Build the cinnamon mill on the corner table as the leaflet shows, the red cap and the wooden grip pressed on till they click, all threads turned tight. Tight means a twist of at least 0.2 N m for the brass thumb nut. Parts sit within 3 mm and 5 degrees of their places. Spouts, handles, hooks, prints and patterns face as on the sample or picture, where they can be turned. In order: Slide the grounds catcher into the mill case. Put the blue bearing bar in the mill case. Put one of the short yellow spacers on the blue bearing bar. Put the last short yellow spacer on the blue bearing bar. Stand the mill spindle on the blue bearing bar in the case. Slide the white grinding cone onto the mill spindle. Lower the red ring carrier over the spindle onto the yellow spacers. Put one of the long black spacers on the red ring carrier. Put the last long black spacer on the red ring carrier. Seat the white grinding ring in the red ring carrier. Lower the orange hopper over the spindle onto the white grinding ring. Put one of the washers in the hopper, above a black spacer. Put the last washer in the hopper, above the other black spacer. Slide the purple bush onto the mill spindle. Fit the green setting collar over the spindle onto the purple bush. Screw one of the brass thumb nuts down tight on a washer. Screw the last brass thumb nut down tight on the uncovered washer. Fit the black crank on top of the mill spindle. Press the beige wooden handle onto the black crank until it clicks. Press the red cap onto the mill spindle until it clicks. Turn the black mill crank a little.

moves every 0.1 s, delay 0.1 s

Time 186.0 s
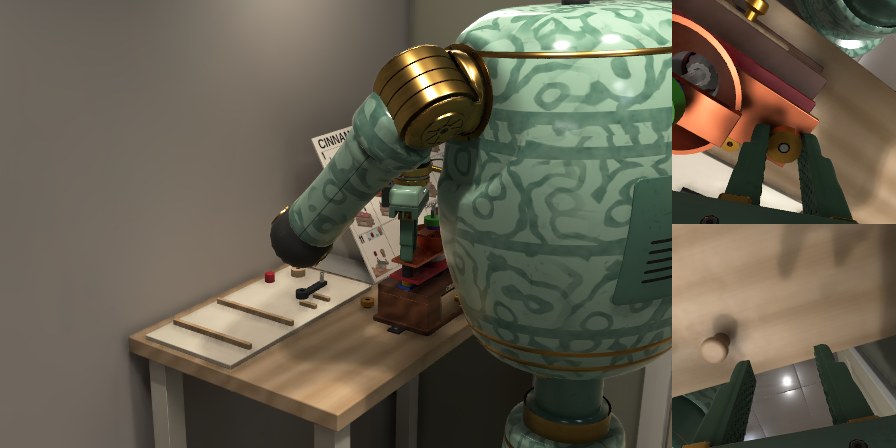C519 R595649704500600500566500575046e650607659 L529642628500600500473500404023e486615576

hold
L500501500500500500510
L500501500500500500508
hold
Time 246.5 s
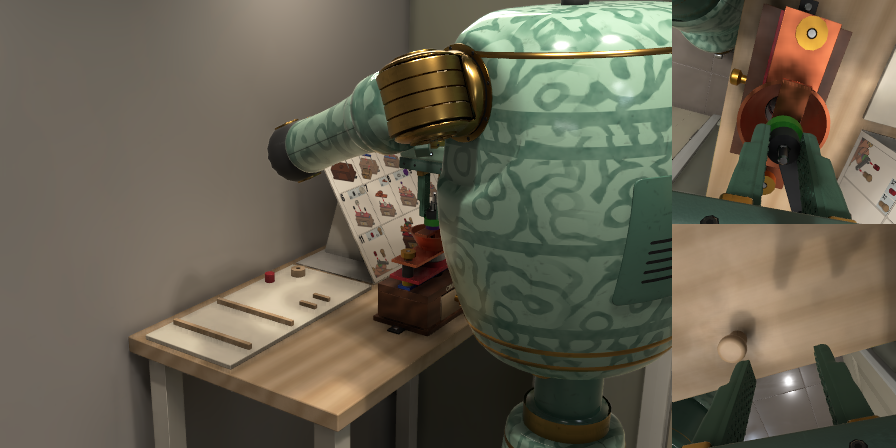C519 R591653698500600500566500575046e649610657 L541630643500600500417500556022e484589600

R480522473e488516486
R486521482e490514486
R494520492e494510490
R499519497e497507492
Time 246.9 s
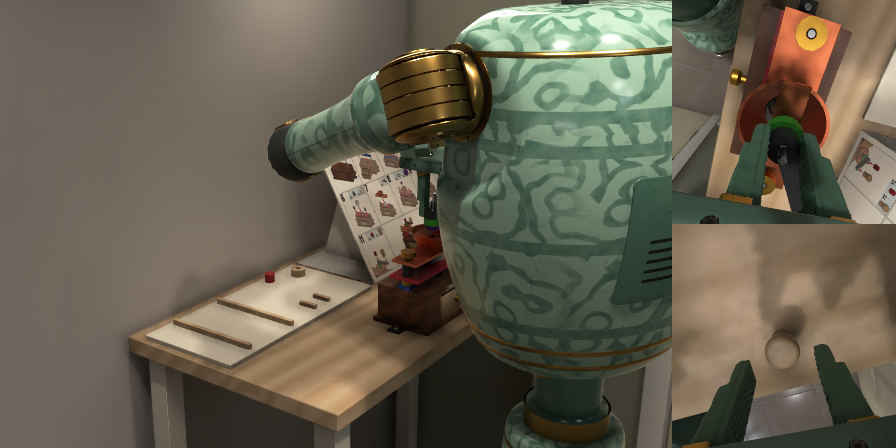C519 R583663688500600500566500575046e645616652 L541630643500600500417500556022e484589599

R500516499
R500514500500500500500
R500512500
R500506500
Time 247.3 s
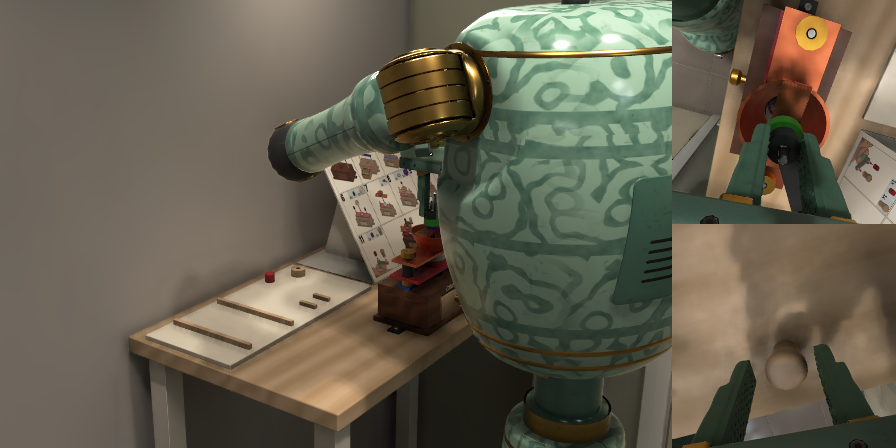C519 R583670688500600500566500575046e643618649 L541630643500600500417500556022e484589599

hold
hold
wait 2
R500500499500500500460 L500500500500500500514
R500500499500500500460
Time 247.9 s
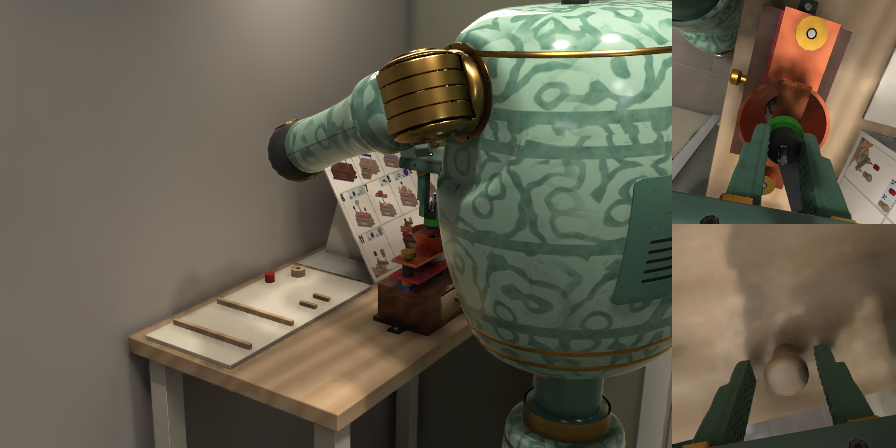C519 R583671688500600500566500575046e643619648 L541630643500600500417500556022e484589599

R500499500500500500465
hold
hold
hold
R499496499 L500495499
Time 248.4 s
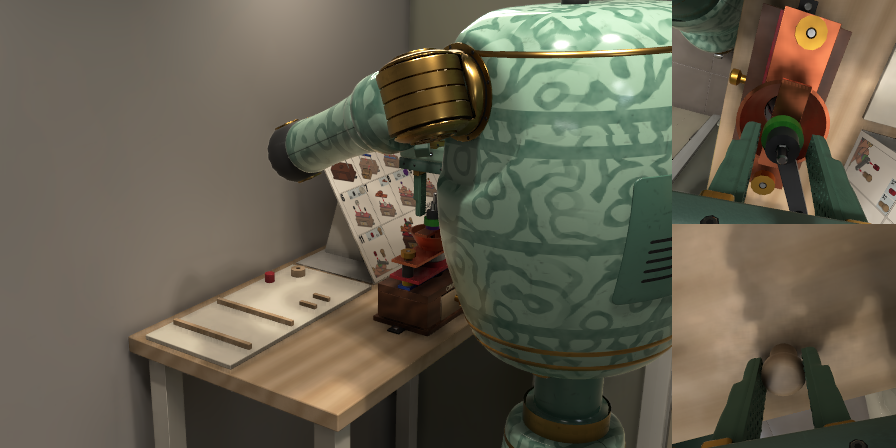C519 R583671688500600500566500575028e643619648 L541630643500600500417500556036e484589599

R498488498 L500487499
R493478494 L496477502501497500500
R485468488 L489466505502492499500e489476503
R478462483 L477472509504488498500
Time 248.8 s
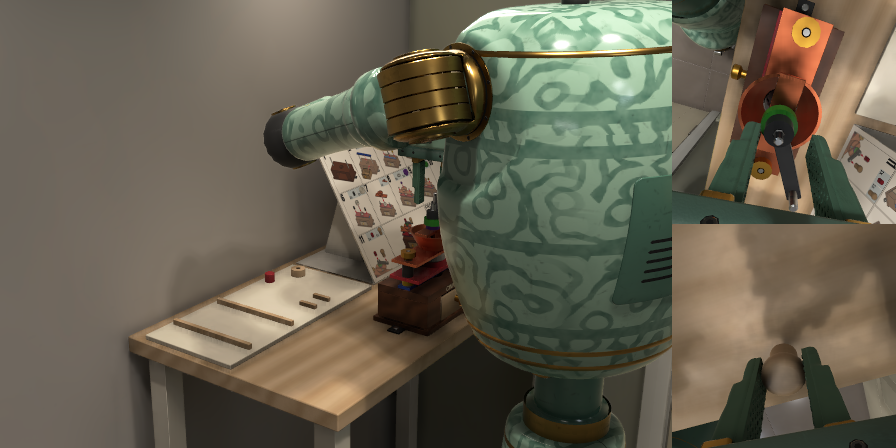C519 R581664686500600500566500575028e643618650 L539622644500600501415500553036e482584601

R475459480500500500500 L463493515505485498500
R473459479 L455511518505483498500
R472460479e482472529 L454521518505483498500e488525476
R472460478e480466531 L456526518506483498500
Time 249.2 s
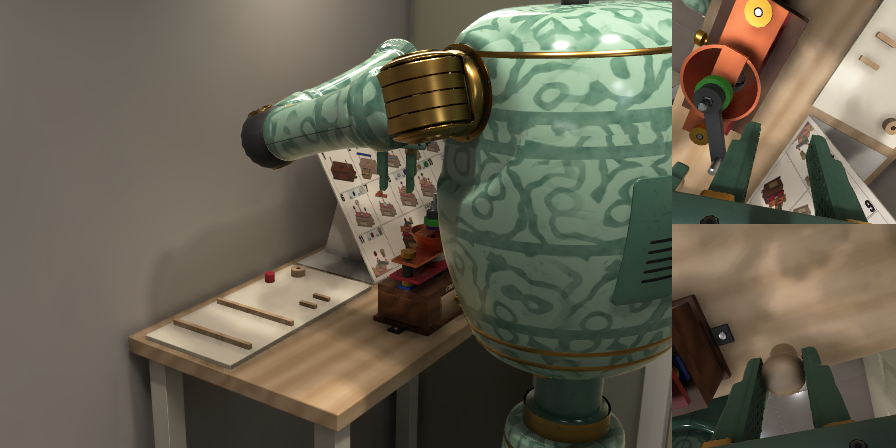C519 R569646677500600501566499575028e637612658 L523621651503600508405500531036e474582595

R473460478e478461530 L457528518506483499500
R473461478e474462526 L457529517506483500500
R473461478 L457529517506483501500
R472462477 L457529517506484501500
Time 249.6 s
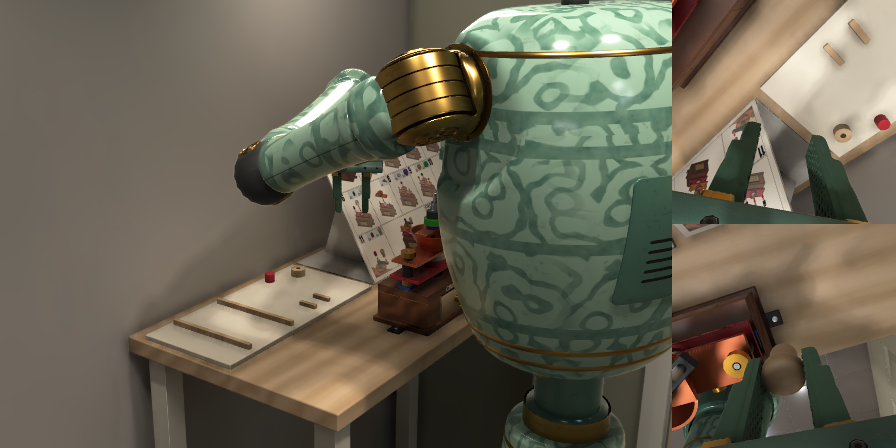C519 R557629668500600500566499575028e627596671 L504633659502599517400501506036e472594586

R472463478 L456529517507484501500
R476471481500499500500 L456530517507483501500
R483483486 L457529517506483502500
R490493492 L459530517506483502500
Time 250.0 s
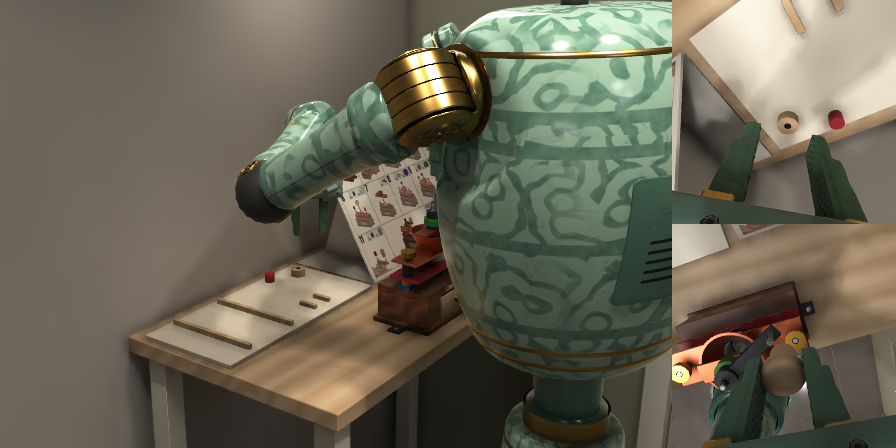C519 R545614659501600500566499575028e611580676 L482648668494597525403500477036e474600582

L461531516506484502500
L468527512505487503500
L480520508504490502500
L490512504503494501500
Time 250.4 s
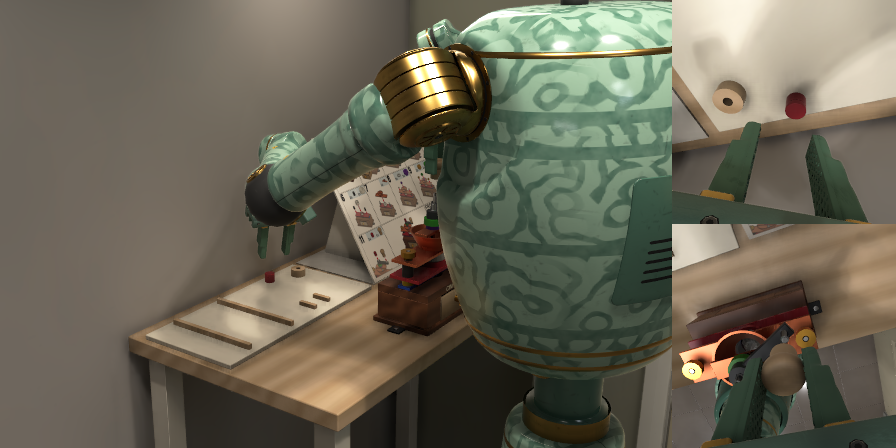C519 R544614659500600500566500575028e610580676 L469659673487595529409500459036e476601584

L497505502
L500501500501500501500
hold
hold
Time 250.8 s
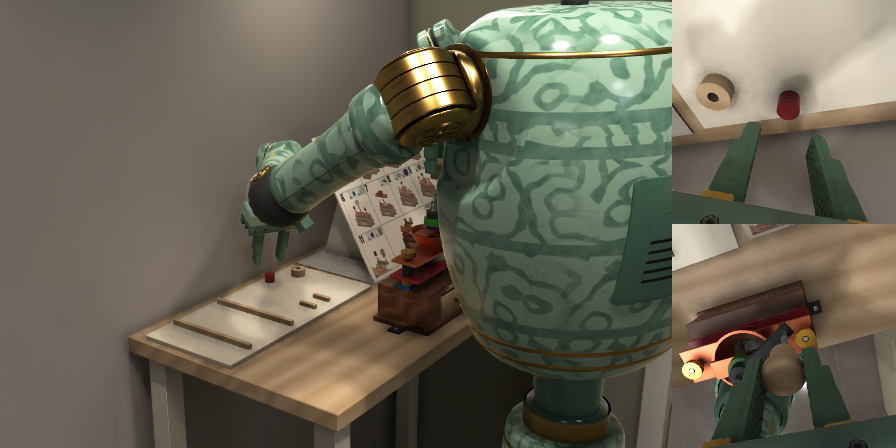C519 R544614659500600500566500575028e610580676 L467661673485594531410500456036e477602584

hold
hold
R501499499
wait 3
R500503501499500500500
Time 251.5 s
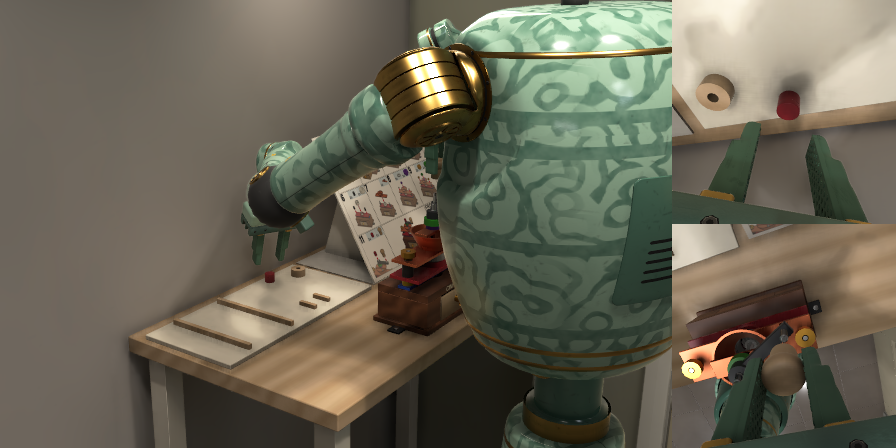C519 R544614658500600500566500575028e610579676 L467661674485594531410500456036e477602584

R500507501
R500508501499500500500
R500508500499500500500
R500509500499500500500
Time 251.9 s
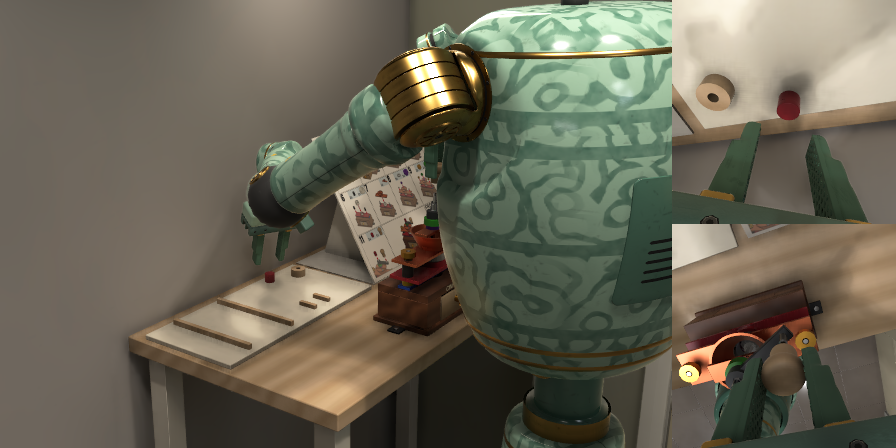C519 R544617659501600499566501575028e611582675 L467661674485594531410500456036e477602584

R500510499e500512495
R500510499e500512495
R500510500e500510496
R500510500e501509496
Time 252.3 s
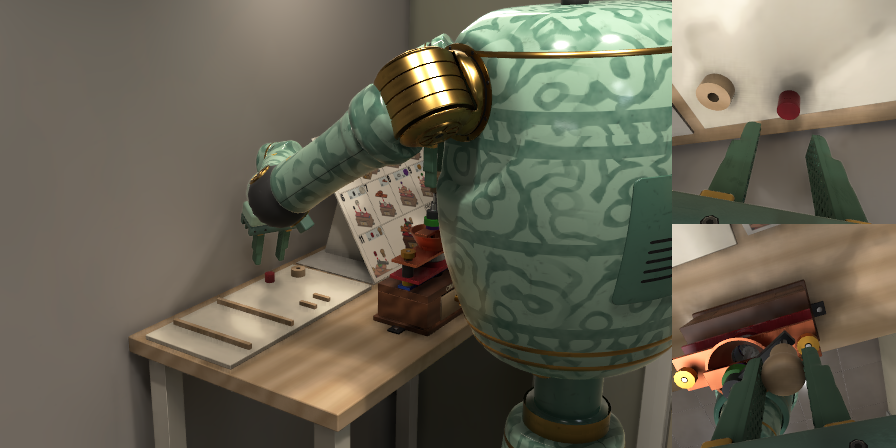C519 R544621659501600498566501575028e611587673 L467661674485594531410500456036e477602584

R501511499499500500500e501510495
R501509499496500500500
R500507500493500501500
R500506501491500502500
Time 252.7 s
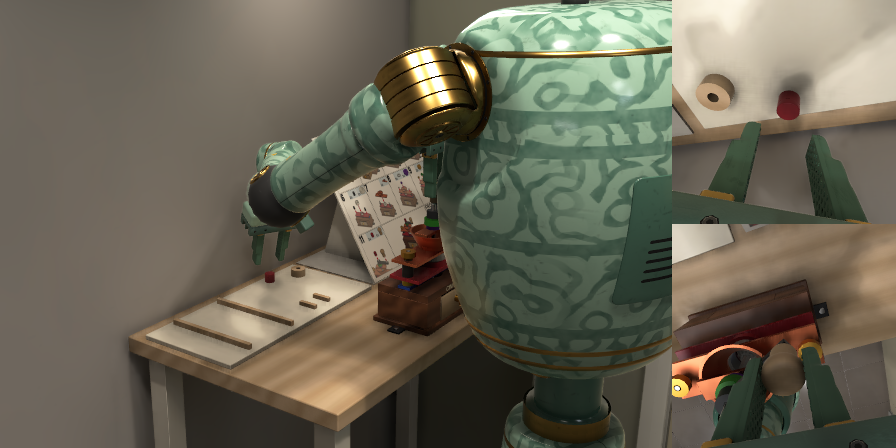C519 R544626659501600495566503575028e612591671 L467661673485594531410500456036e478602584

R501507501491500502500
R501508500492500501500
R501509499493500500500
R500511498495500500500
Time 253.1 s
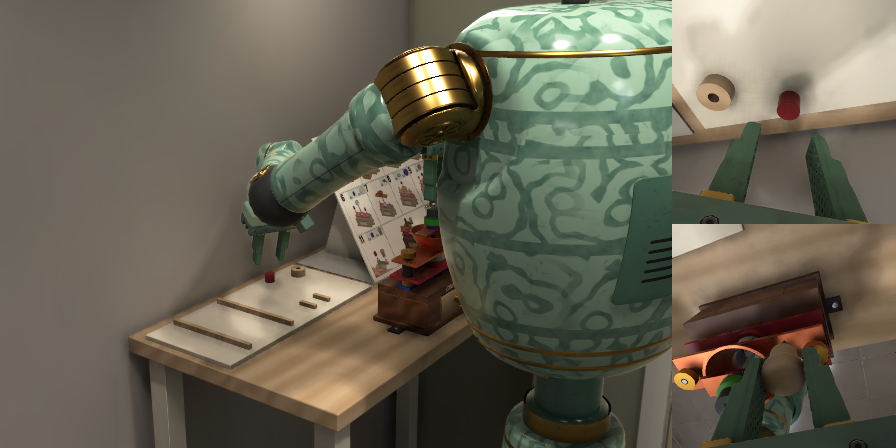C519 R544628660498598482565515574028e614595670 L467661673485594531410500456036e478602584

R500511498496500500500
R500511497
hold
hold
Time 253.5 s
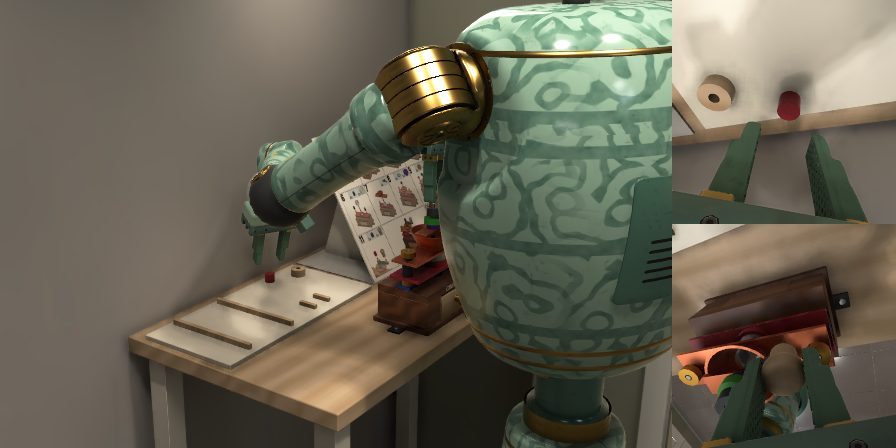C519 R544629660497597476565520573028e614596669 L467661673485594531410500456036e478602584

R501504497503500498500
R501498498507499496500
R500495498509499496500 L500499500
R500494497510500497500
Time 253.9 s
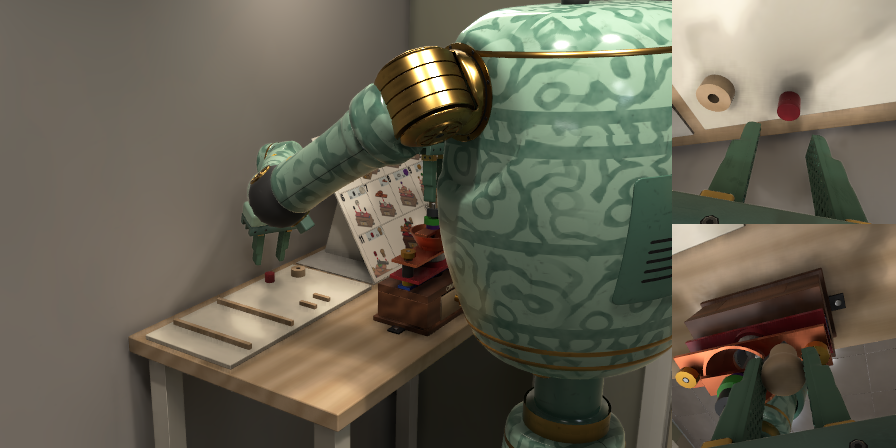C519 R544628660500599483565513574028e612593671 L467661674485594531410500456036e478602584

R501493497507500499500
R501494499503500500500
R500496500
hold
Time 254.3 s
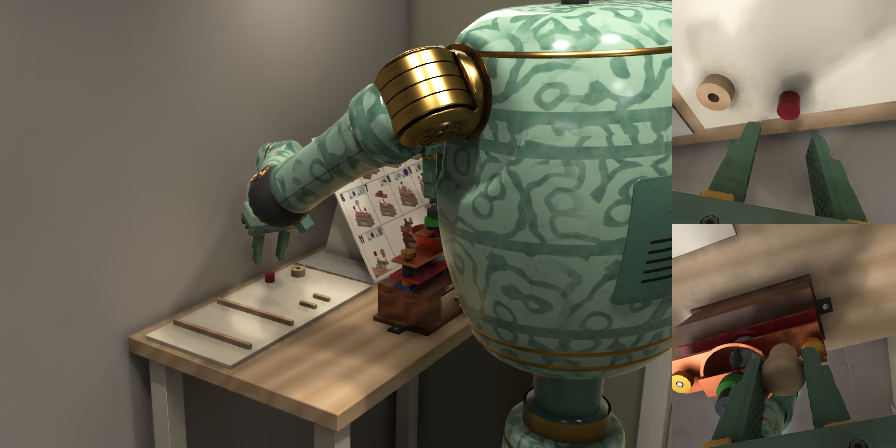C519 R544626659502600491566506575028e612590672 L467661674485594531410500456036e478602584

hold
hold
R500501499 L502505497
R500503499 L503511496
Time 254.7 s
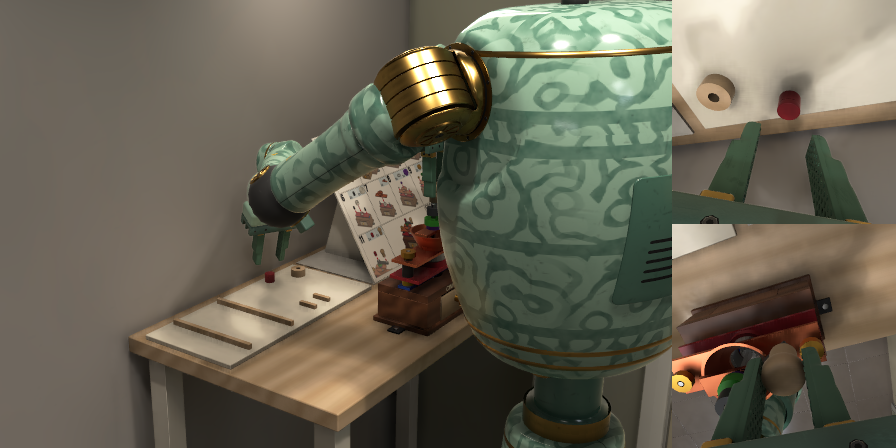C519 R544625659502600491566506575028e612590672 L467661673485594531410500456036e478602584

L502514497
L501515498
R501500500 L500513499
L500510499
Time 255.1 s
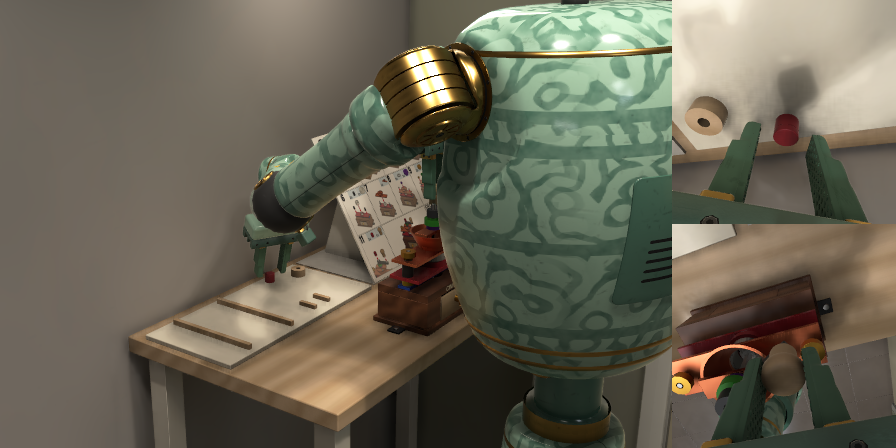C519 R544626659502600491566506575028e612591671 L468668672485594531410500456036e479604584

L500506499
hold
hold
R500500499500500500522 L501499500500500500464
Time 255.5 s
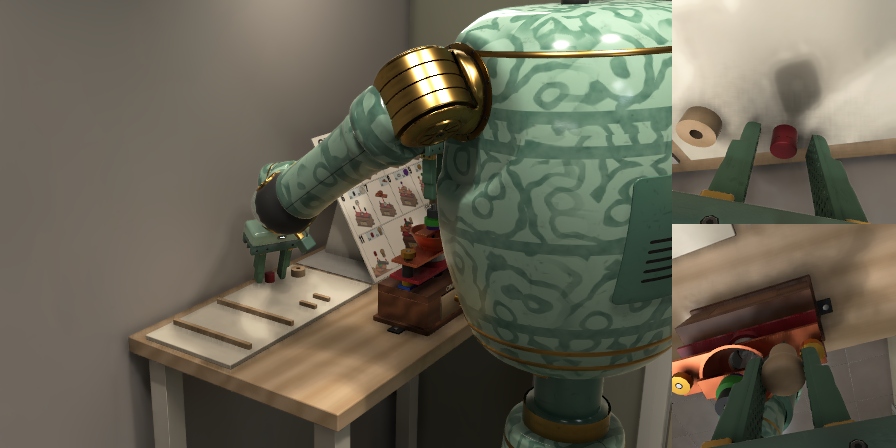C519 R544626659502600491566506575028e612591671 L468670672485594531410500456036e480604584

hold
hold
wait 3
R500498500 L500498499
R500492500 L502493499500501500500
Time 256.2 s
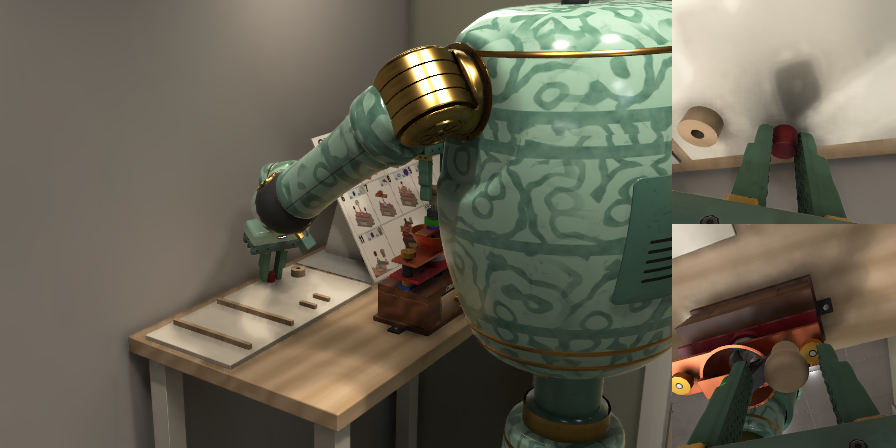C519 R544626659502600491566506575050e612591671 L468670672485594531410500456018e480604584

R501484500 L506486498500502500500
R504471503e500478510 L516477493500506500500
R509462508501500500500 L528471489500509500500e487499486
R518466518502500500500e518465515 L536469486499511500500
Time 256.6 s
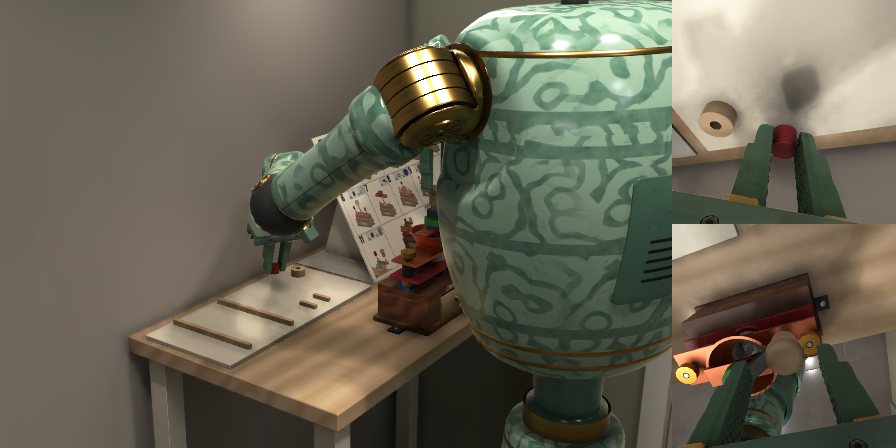C519 R544619660502600491566506575050e612585674 L471664671486594532408500460018e477605581

R527476528503500500500 L539469485499512500500
R533488534 L541470485499512499500
R534498537502500500500 L541470485499512499500
R534504538502500500500 L540471485499512500500
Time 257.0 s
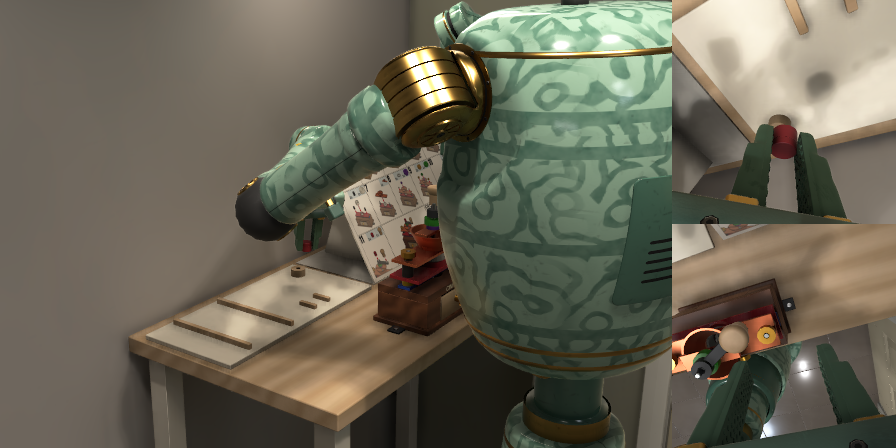C519 R555608671501600494566504575050e623574679 L488650665492594534403500477018e473604576

R534507537502500500500 L540471485499512500500
R533509535503500500500 L541471484499512499500
R530511532503500500500e525514493 L541472484500512499500
R521511522e516514493 L541471485500512500500
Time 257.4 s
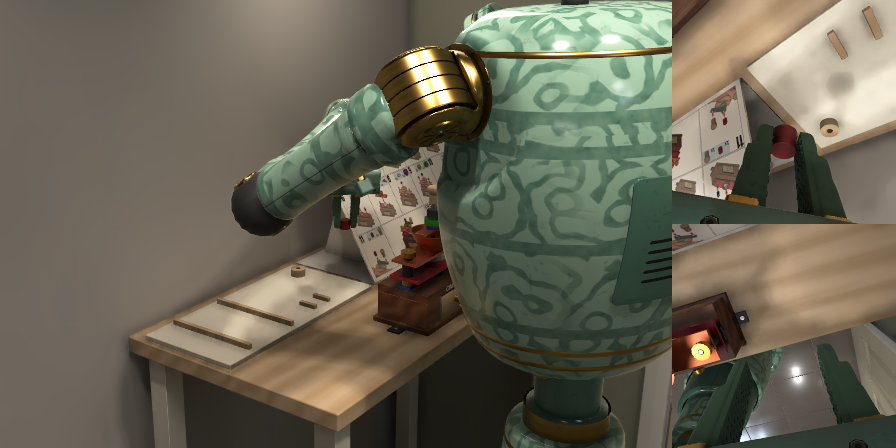C519 R572611689500600498566501575050e640579677 L508635657499594534400500497018e472601578

R512510512501500500500 L541471484499512500500
R505506505 L541472484499512500500
R501502501 L541472484499512500500
L541473485499511499500
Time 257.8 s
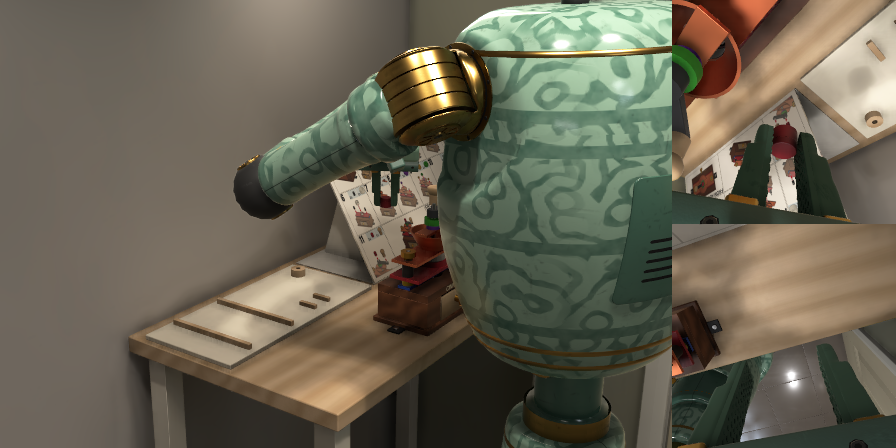C519 R577615694500600499566501576050e643582676 L523624651504594534401499513018e473597583

L539477485499510499500
L530486488500508500500
L519495493500505500500e508499509
L509499496500503499500
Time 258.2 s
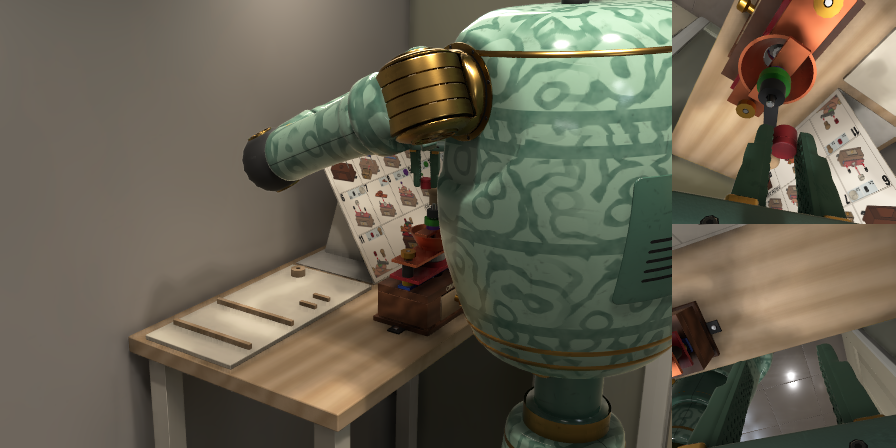C519 R577615694500600499566501575050e643582676 L539615645509594533404499527018e475590592

hold
hold
hold
L501507500
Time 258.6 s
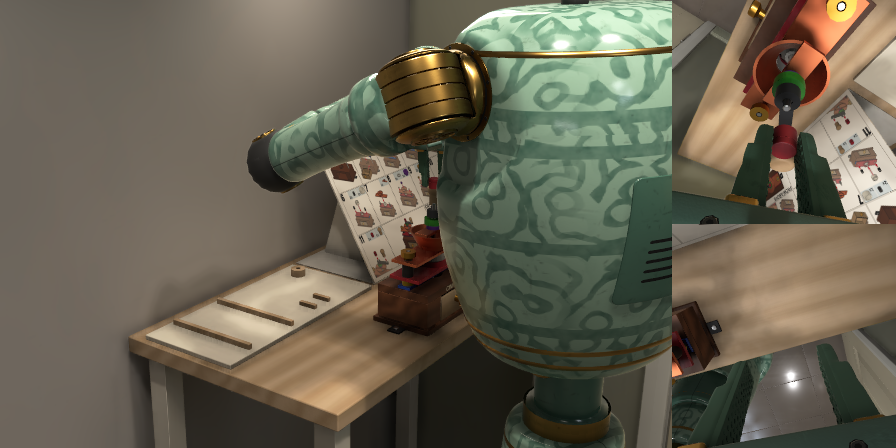C519 R577615694500600499566501575050e643582676 L541615644510594533404500529018e477591592

L501514500
L500514499
L499512499
L500510499
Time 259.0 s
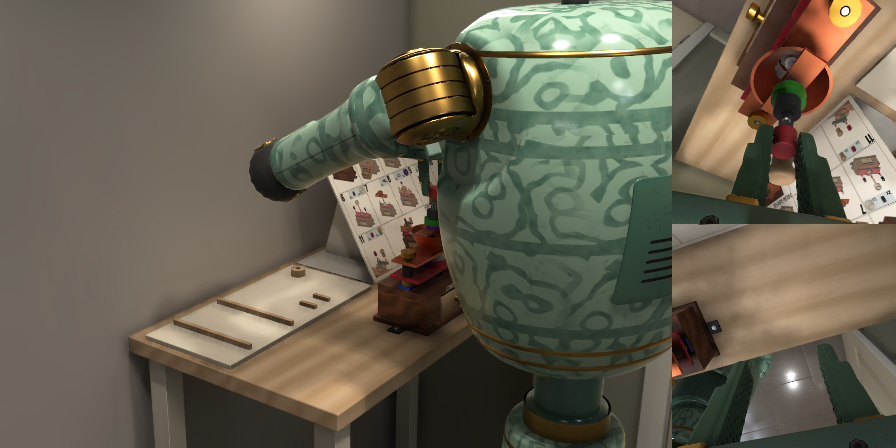C519 R577615694500600499566501575050e643582676 L541620644510594533404500529018e477594591

L500508500
L501507500
L501506500
L500505499
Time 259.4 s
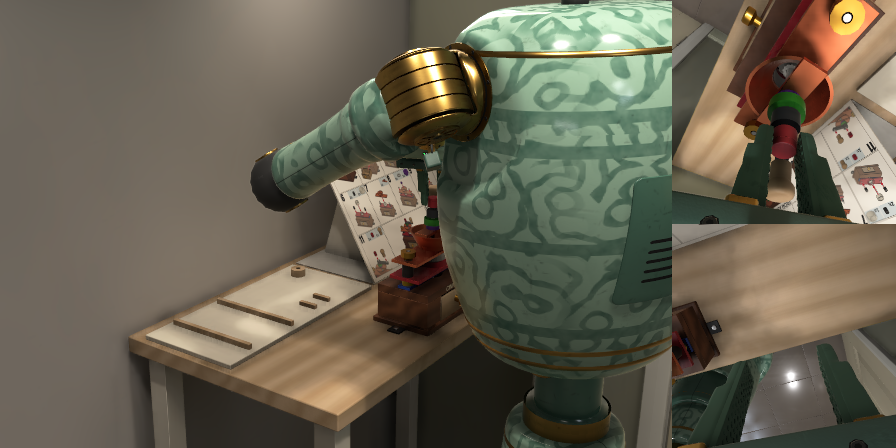C519 R577615694500600499566501575050e643582676 L541624644510594533404500529018e478598589

L500505498
L500507499
L499509500e504508497
L499511500e504509496
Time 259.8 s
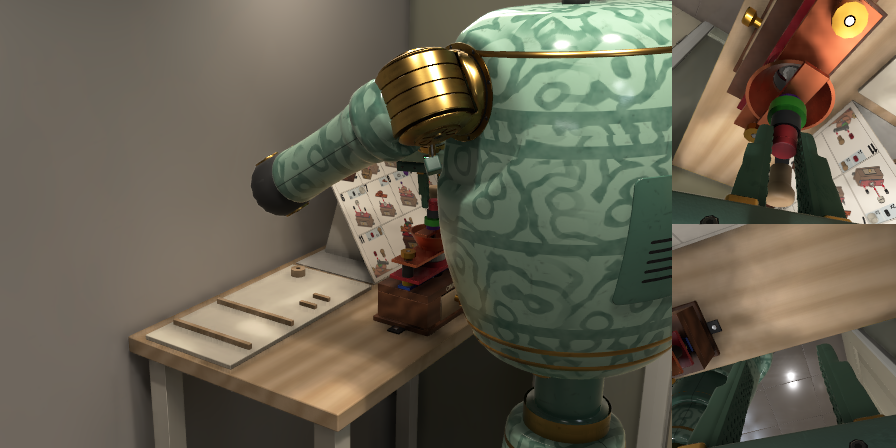C519 R577615694500600499566501575050e643582676 L541625643510594534404500529018e478598588

L499512500e503508496
L499512500
hold
hold
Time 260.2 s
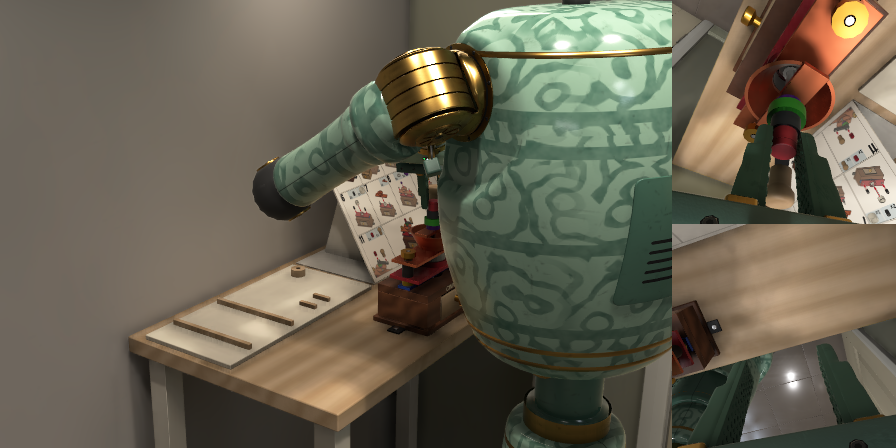C519 R577615694500600500566501575050e643582676 L541625643511593534404500530018e479600587

L500507500
L500503499
L500500500
L500498500
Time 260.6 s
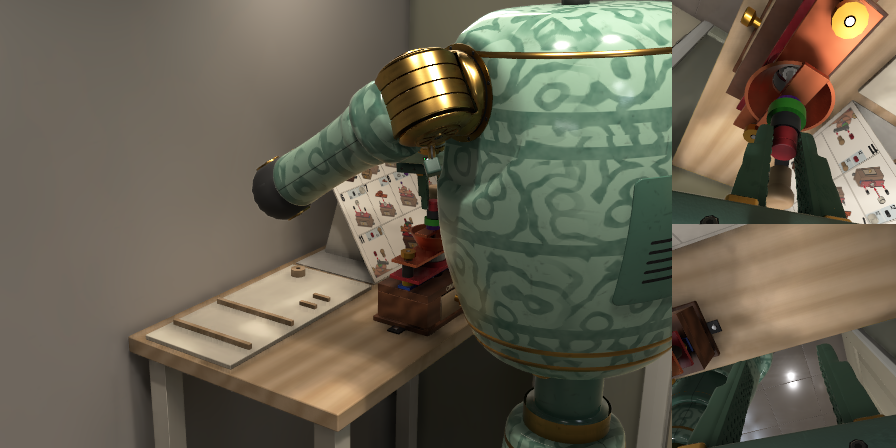C519 R577615694500600499566501575050e643582676 L541625643510594534404500529018e479600588

L500497499
hold
hold
hold
